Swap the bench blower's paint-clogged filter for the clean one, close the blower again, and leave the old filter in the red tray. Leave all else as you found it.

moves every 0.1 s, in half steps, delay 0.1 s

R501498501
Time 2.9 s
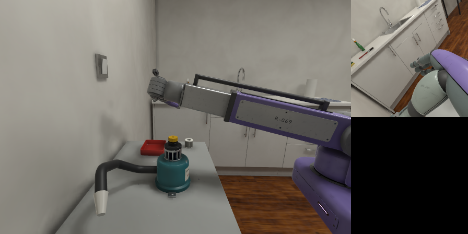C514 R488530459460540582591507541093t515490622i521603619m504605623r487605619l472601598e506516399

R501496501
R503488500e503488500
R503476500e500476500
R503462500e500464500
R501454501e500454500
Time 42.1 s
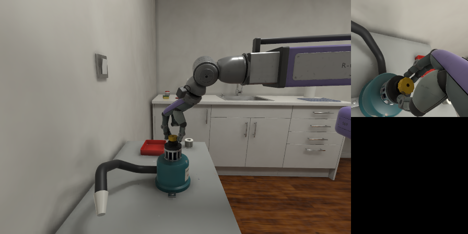C514 R497549382504600495432506573033t515523622i524572623m506572622r491531577l482533568e542496366

R500498503503624500500l500500501
R501498501501624499500
R501498501501624499500
R501498501501624499500
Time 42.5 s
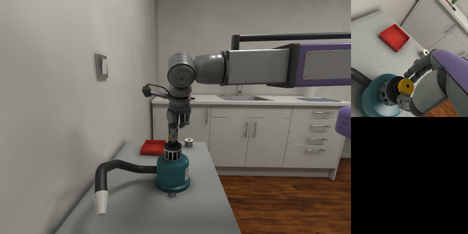C514 R497548382498600494519506598033t515523622i524572623m506572622r491531578l482532570e519496358

R501498501500616497500
R501498501500578497500
hold
hold
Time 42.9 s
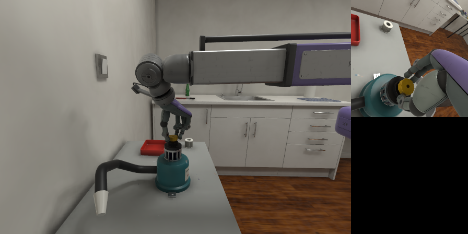C514 R497548382495600496572506569033t515523622i524572623m506572622r492532578l482532570e507496362

hold
Rt500502499
Rt500506499i500496500m500496500
Rt500505500
hold
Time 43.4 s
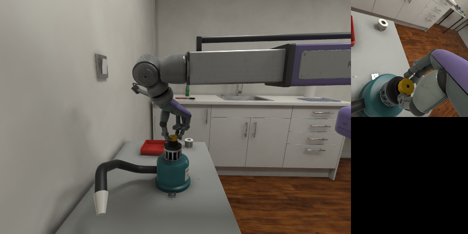C514 R497549382496600497574505567029t515526622i524571623m506570622r491532578l482532570e506496363

Rt500498500i500496500m500496500
hold
Ri500496500m500496500
Rt500506499i500499500m500499500
Rt501515496i499495499m500495498r500499496l501500498
Rt502522493i499491498m500491496l502499496
R501498501500494500500t502522492i498489497m500490495r500499496
R503498503500454500500i498488497m500489496r500499496l502499496
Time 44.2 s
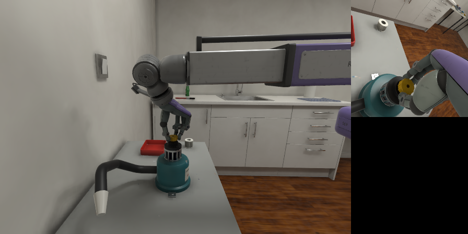C514 R497549382496600497574505567022t515528621i524566623m506566623r492531576l482532568e506496363

R503498503500410500500r500499496l501499496
R503496503499384501500r500499496
R501496501499378501500t502522492r500499496l501499496
R501496501500376500500i499489497r500499496l501500496
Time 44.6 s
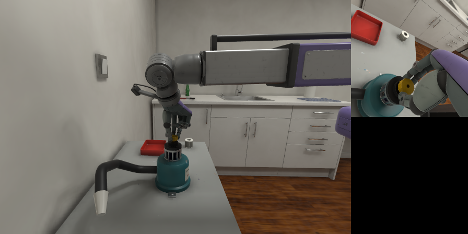C514 R497548382499600494525506597022t515529621i523566623m506565622r492530572l483530563e522496358

R501496501501376501500
R501496501500374503500r500499496
R501496501497374503500r500499496l500501498
R501496501499376501500
